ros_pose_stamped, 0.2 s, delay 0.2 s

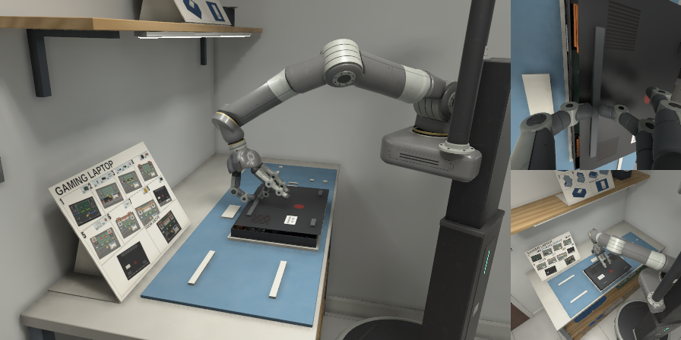R 454 388 70, -31 -18 -93, -81 -46 36, 6, tips 0 -16 159, 30 95 177, 0 13 163, -30 105 172. Base. Camera -390 1315 593, 64 -70 -32, -73 -68 2
pose: {position: {x: 0.4538, y: 0.3879, z: 0.0703}, orientation: {x: 0.849, y: -0.495, z: -0.090, w: 0.160}}
gripper: {position: 0.0055}
thumb: {thumb_x: 0.0000, thumb_y: -0.0160, thumb_z: 0.1587}
index: {index_x: 0.0303, index_y: 0.0946, index_z: 0.1766}
middle: {middle_x: 0.0000, middle_y: 0.0128, middle_z: 0.1630}
ring: {ring_x: -0.0303, ring_y: 0.1049, ring_z: 0.1723}
base: {forward: 0.0000, left: 0.0000, turn_left: 0.000}

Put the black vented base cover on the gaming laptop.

pose: {position: {x: 0.4631, y: 0.3941, z: 0.0645}, orientation: {x: 0.852, y: -0.491, z: -0.091, w: 0.155}}
gripper: {position: 0.0000}
thumb: {thumb_x: 0.0000, thumb_y: 0.0072, thumb_z: 0.1447}
index: {index_x: 0.0303, index_y: 0.0945, index_z: 0.1767}
middle: {middle_x: 0.0000, middle_y: -0.0282, middle_z: 0.1130}
ring: {ring_x: -0.0303, ring_y: 0.1081, ring_z: 0.1698}
